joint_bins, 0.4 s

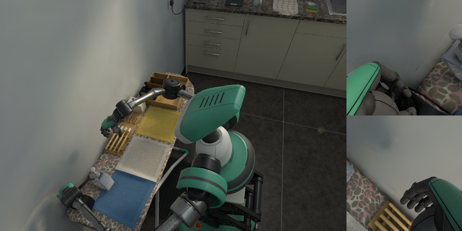R joints 106 20 -71 92 -119 91 -124, 582 23 978, -3 -1 -100, 98 18 -3, 51, tips 15 14 124, 21 80 125, 4 80 125, -12 80 121, -27 83 109. L joints 90 64 -66 87 82 -62 1, 642 333 881, 1 0 -100, -94 35 -1, 21, tips 17 -30 124, 21 -61 125, 4 -71 125, -13 -63 121, -27 -63 109. Torso joints 147. Base. Camera 48 550 1903, 23 -61 -76, -95 -30 -5

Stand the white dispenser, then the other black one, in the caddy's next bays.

128 128 128 128 128 128 128 136 128 128 128 128 128 128 128 128 128 128 128 128 128 128 128 132 127 130 128 129 122 129 15 128 128 128 128 128 128 128 128 128 128 128 128 128 128 128 128 128 128 128
